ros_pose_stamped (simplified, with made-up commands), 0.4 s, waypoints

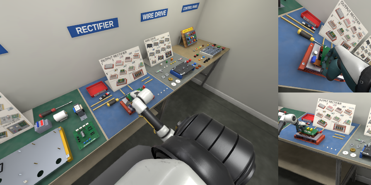R 425 -312 83, 8 -2 -100, 98 -16 8, 1, tips 18 34 106, 18 57 109, 7 43 67, -10 40 59, -21 40 53. Base. Head -39 48. Camera 50 -53 698, 52 -42 -74, -63 -77 0
pose: {position: {x: 0.4247, y: -0.3123, z: 0.0827}, orientation: {x: 0.762, y: 0.646, z: 0.024, w: 0.033}}
gripper: {position: 0.0011}
thumb: {thumb_x: 0.0178, thumb_y: 0.0343, thumb_z: 0.1063}
index: {index_x: 0.0183, index_y: 0.0572, index_z: 0.1087}
middle: {middle_x: 0.0066, middle_y: 0.0435, middle_z: 0.0667}
ring: {ring_x: -0.0096, ring_y: 0.0398, ring_z: 0.0588}
little: {little_x: -0.0211, little_y: 0.0395, little_z: 0.0533}
base: {forward: 0.0000, left: 0.0000, turn_left: 0.000}
head: {pan: -0.685, tilt: 0.838}

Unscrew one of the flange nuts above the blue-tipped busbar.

pose: {position: {x: 0.4260, y: -0.3107, z: 0.0807}, orientation: {x: 0.483, y: 0.875, z: 0.038, w: 0.020}}
gripper: {position: 0.0000}
thumb: {thumb_x: 0.0185, thumb_y: 0.0472, thumb_z: 0.0993}
index: {index_x: 0.0208, index_y: 0.0452, index_z: 0.1011}
middle: {middle_x: 0.0066, middle_y: 0.0435, middle_z: 0.0642}
ring: {ring_x: -0.0096, ring_y: 0.0408, ring_z: 0.0572}
little: {little_x: -0.0211, little_y: 0.0404, little_z: 0.0517}
base: {forward: -0.0001, left: 0.0000, turn_left: -0.001}
